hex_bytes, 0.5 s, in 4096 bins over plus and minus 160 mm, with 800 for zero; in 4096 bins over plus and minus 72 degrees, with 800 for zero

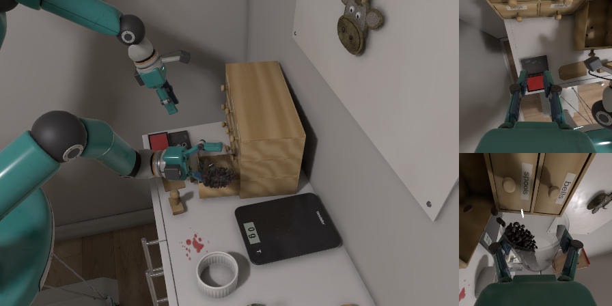R -19 688 691, 98 -13 -13, -11 -97 21, 77. L -157 683 917, 34 94 1, 3 0 -100, 30. Camera 828, 0 69 73, 100 0 0

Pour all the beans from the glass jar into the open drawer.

8488257EA7B081A7244AB800800800800800800B0C
